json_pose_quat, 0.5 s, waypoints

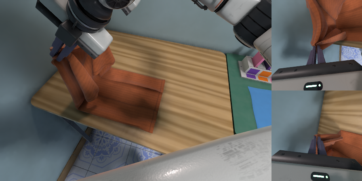R 651 3 1092, 40 61 -68, -36 -58 -73, 7. L 467 117 1092, 39 63 -68, -36 -57 -74, 7. Base. Head -14 54. Camera 141 -18 1316, 56 -14 -81, -25 -97 0
{"right": {"position": [0.651, 0.003, 1.092], "rotation": [0.382, -0.881, 0.254, -0.116], "gripper": 0.007}, "left": {"position": [0.467, 0.117, 1.092], "rotation": [0.387, -0.881, 0.250, -0.109], "gripper": 0.007}, "base": [0.000, 0.000, 0.000], "head": [-0.249, 0.950]}

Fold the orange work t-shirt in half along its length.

{"right": {"position": [0.642, -0.014, 1.073], "rotation": [0.380, -0.883, 0.253, -0.111]}, "left": {"position": [0.456, 0.102, 1.073], "rotation": [0.381, -0.884, 0.250, -0.110]}, "base": [0.000, 0.000, 0.001]}
